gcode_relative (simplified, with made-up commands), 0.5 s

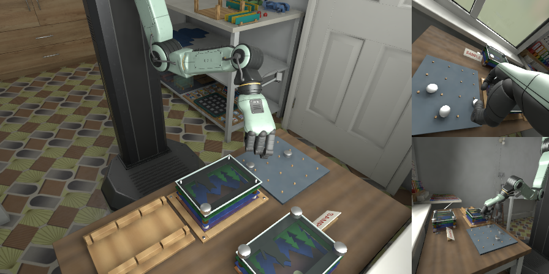R 646 80 789, 0 -1 -100, 91 -41 0, 18, tips 22 30 128, 23 82 131, 8 53 89, -13 48 80. Base. Camera 1057 -388 1304, -65 45 -61, 57 82 1

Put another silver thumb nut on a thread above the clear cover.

G91 G1 X-22.8 Y60.0 Z-26.0 A-0.2 B0.2 C22.1 S18.4
